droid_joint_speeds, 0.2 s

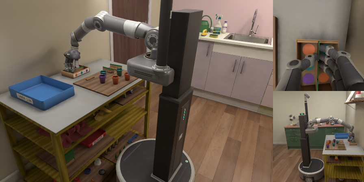R joints -8 76 -25 47 24 70 -44, 832 35 836, 11 21 -97, 99 7 13, 0, tips 0 -12 175, 30 9 178, 0 9 177, -30 9 178. Torso joints 814. Base. Camera -483 980 1433, 51 -73 -45, -82 -58 2

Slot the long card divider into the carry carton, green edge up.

[0.01, 0.05, 0.01, -0.06, 0.00, 0.00, 0.01, 1.00, 0.000, 0.000, 0.000, 0.000, 0.000, 0.000, 0.000, 0.000, 0.000, 0.000, 0.000, 0.000, 0.000, 0.000, 0.000, 0.00]
